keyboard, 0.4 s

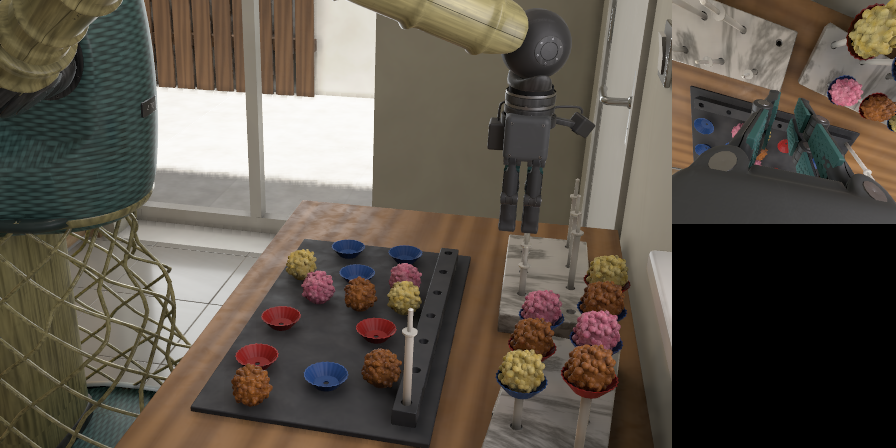R 250 434 1030, 1 100 1, -23 1 -97, 22. Base. Camera 627, 0 40 92, 100 0 0

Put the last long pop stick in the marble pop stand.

> a51 r9 s73
